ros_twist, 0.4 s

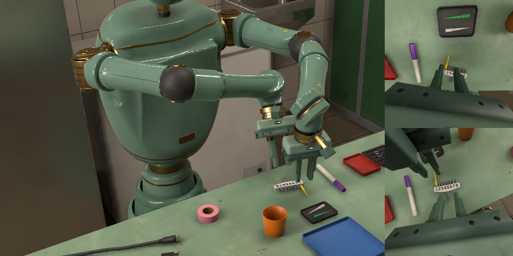R 500 83 908, 47 -21 -86, -39 -92 1, 24. L 583 81 907, -11 4 -99, -40 -92 1, 24. Camera 1418 -772 1695, -75 47 -47, 57 82 -8

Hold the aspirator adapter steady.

right_twist: {linear: {x: 0.007, y: 0.005, z: -0.007}, angular: {x: 0.00, y: -0.01, z: -0.01}}
right_gripper: {position: 0.024}
left_twist: {linear: {x: 0.002, y: -0.007, z: -0.011}, angular: {x: 0.01, y: 0.01, z: -0.03}}
left_gripper: {position: 0.024}
